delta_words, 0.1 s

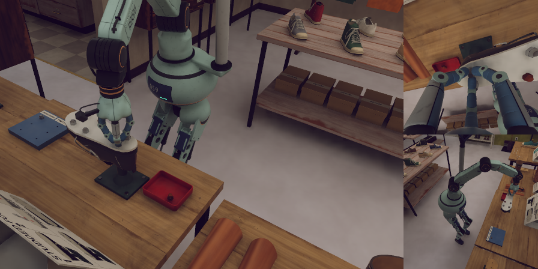R -198 581 705, 0 100 0, -22 0 98, 10, tips 0 -13 147, 12 4 147, -10 9 147. Base. Camera 1561, 4 61 79, 100 -6 0

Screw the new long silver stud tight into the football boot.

R up 2 ccw 24 open 9t500494500i505503500m495502500 B500500500
